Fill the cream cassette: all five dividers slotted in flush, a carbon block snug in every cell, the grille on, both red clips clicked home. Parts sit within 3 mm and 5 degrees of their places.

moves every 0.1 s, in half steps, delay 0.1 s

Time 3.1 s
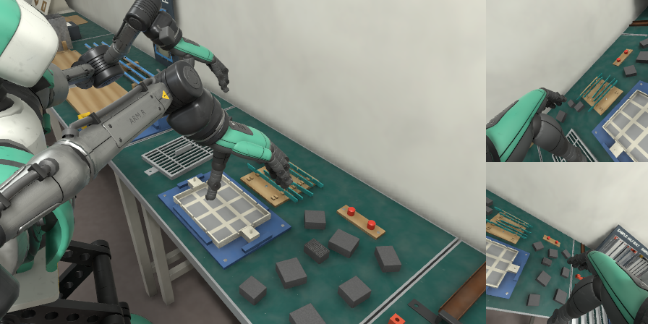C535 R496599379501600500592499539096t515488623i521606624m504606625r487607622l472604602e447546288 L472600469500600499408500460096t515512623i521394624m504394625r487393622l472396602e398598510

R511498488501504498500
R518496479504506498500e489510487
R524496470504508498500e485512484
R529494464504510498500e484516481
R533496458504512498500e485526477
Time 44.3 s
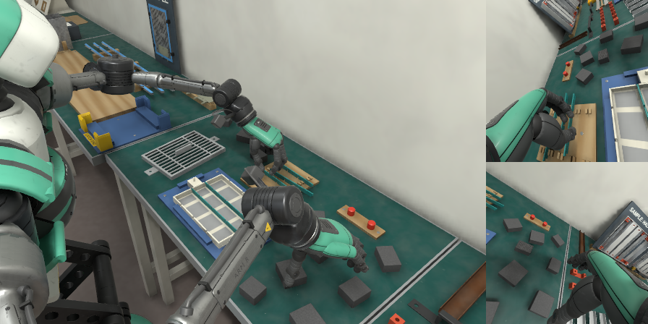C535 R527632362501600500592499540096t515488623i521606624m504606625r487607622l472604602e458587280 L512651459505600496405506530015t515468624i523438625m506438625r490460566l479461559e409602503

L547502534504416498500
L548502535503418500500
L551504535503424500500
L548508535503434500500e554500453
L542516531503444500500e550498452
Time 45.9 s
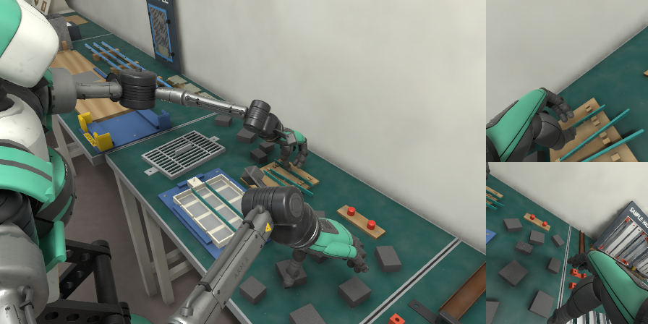C535 R527632361501600500592499540096t515488623i521606624m504606625r487607622l472604602e458587280 L529660472505600504420506440015t515468624i523438625m506438625r490460566l479461559e427605487

L500518500
L500512500
L500506500
hold
hold
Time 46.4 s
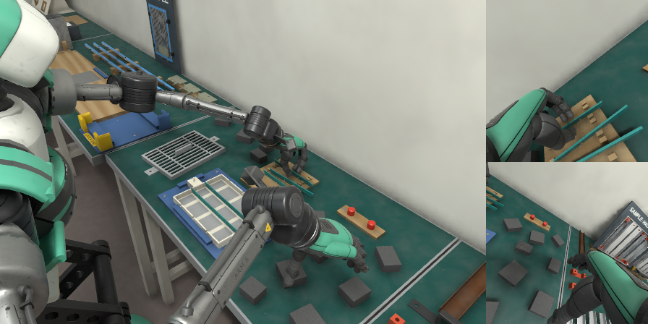C535 R527632362501600500592499540096t515488623i521606624m504606625r487607622l472604602e458587280 L529664472505600503420506440015t515468624i523438625m506438625r490460566l479461559e427607486

hold
Lt500496500i500504500m500505500
hold
Lm500505500
Lt500497500i500504500m500505500
Lt500497500i500504500m500505500
Lt500497500i500504500m500505500
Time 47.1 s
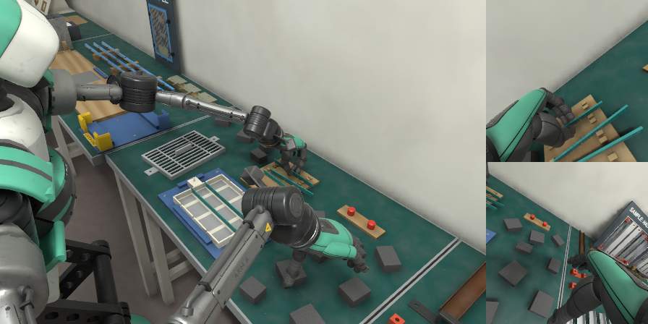C535 R527632362501600500592499540096t515488623i521606624m504606625r487607622l472604602e458587280 L529664472505600503420506440006t515464624i523443625m506444625r490460566l479461559e427607486

Lt500497500i500504500m500504500
Lt500501500i500504500m500500499
Lt501497499i500501499m500502498
Lt501493498i499501499m500504498r500500497l501499498
L500490500
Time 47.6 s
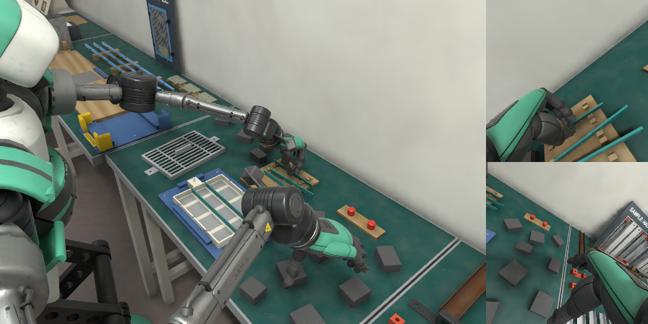C535 R527632362501600500592499540096t515488623i521606624m504606625r487607622l472604602e458587280 L529663472505600503420506440001t515464624i524448625m506447625r490460566l479461559e427607486

L500472500r500500497l501500497
L489454495500506500500i500502499r500500497l500500498
L473442483500516500500t500494498m499505498r500500497l500500498
L451446469500534500500i500503499m499504498r500500497l500500498e460478552
L427462454500556500500e438482564
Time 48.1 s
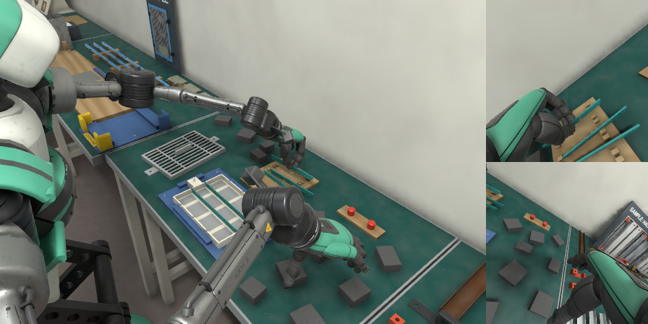C535 R527632361500600500592500540096t515488623i521606624m504606625r487607622l472604602e458587280 L527656471506600503417506444000t515462624i524446625m506448626r490460561l479461556e425605490

L414484445502570501500r500499498l500499498e426490565
L412492444500578500500
L418500446499580502500
L422502448499580502500m500503498r499499499l500499499
L423502449499580502500
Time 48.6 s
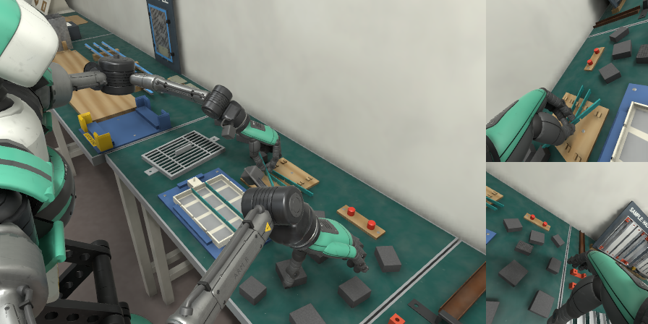C535 R527632362501600500592499540096t515488623i521606624m504606625r487607622l472604602e458587280 L508650458507600500400507499000t515462624i524446625m506448625r490459559l479460553e409602504

L422500448499580502500
L422500448497576500500e465490517
L423504449497570500500e473492513
L430510454499560502500
L439516458499548502500
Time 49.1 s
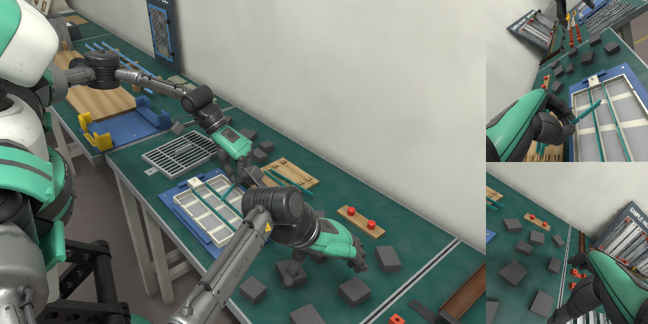C535 R527632362501600500592499540096t515488623i521606624m504606625r487607622l472604602e458587280 L489651445506600496420507560000t515462624i524446625m506448625r490459558l478459553e398600509

L455522467499536502500
L474530481499522502500
L489526492500512500500
hold
hold
